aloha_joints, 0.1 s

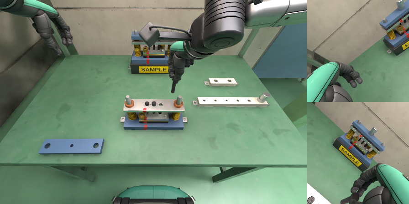R joints 131 45 -111 129 72 -69 82, 442 -66 205, 2 1 -100, 99 13 2, 10, tips 15 33 124, 23 57 125, 6 59 125, -10 43 56, -22 42 51. L joints 100 71 -72 112 -106 81 -139, 521 283 262, -1 0 -100, -100 0 1, 44, tips 15 -17 124, 24 -76 125, 6 -76 125, -10 -40 66, -21 -39 60. Torso joints 240. Base. Head 0 44. Camera 137 0 465, 62 0 -78, 0 -100 0
[1.743, 1.233, -1.261, 1.956, -1.847, 1.406, -2.431, 0.46, 0.015, -0.017, 0.124, 0.024, -0.076, 0.125, 0.006, -0.076, 0.125, -0.010, -0.040, 0.066, -0.021, -0.039, 0.060, 2.284, 0.777, -1.939, 2.252, 1.258, -1.201, 1.431, 0.11, 0.015, 0.033, 0.124, 0.023, 0.057, 0.125, 0.006, 0.059, 0.125, -0.010, 0.043, 0.056, -0.022, 0.042, 0.051, 0.240, 0.000, 0.000, 0.000, 0.001, 0.771]

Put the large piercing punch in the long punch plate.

[1.743, 1.231, -1.262, 1.955, -1.848, 1.406, -2.430, 0.46, 0.015, -0.017, 0.124, 0.024, -0.076, 0.125, 0.006, -0.076, 0.125, -0.010, -0.040, 0.065, -0.021, -0.039, 0.060, 2.289, 0.619, -1.904, 2.272, 1.283, -1.312, 1.690, 0.00, 0.016, 0.043, 0.121, 0.022, 0.053, 0.124, 0.006, 0.054, 0.123, -0.010, 0.042, 0.057, -0.021, 0.042, 0.051, 0.240, 0.000, 0.000, 0.000, 0.001, 0.771]
